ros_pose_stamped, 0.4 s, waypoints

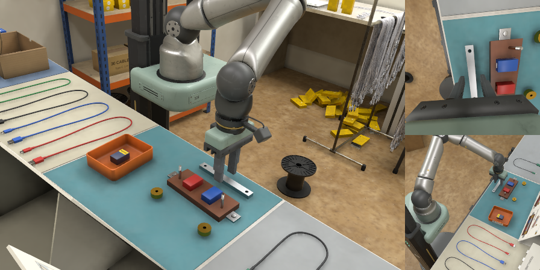R 475 -256 829, 0 0 -100, 1 -100 0, 36. Base. Camera 896 -790 1337, -58 62 -52, 71 71 5
pose: {position: {x: 0.4748, y: -0.2561, z: 0.8289}, orientation: {x: 1.000, y: 0.004, z: -0.002, w: 0.001}}
gripper: {position: 0.0360}
base: {forward: 0.0000, left: 0.0000, turn_left: 0.000}

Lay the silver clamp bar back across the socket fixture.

pose: {position: {x: 0.4750, y: -0.2559, z: 0.8160}, orientation: {x: 1.000, y: 0.008, z: -0.002, w: 0.001}}
base: {forward: -0.0001, left: -0.0001, turn_left: 0.000}
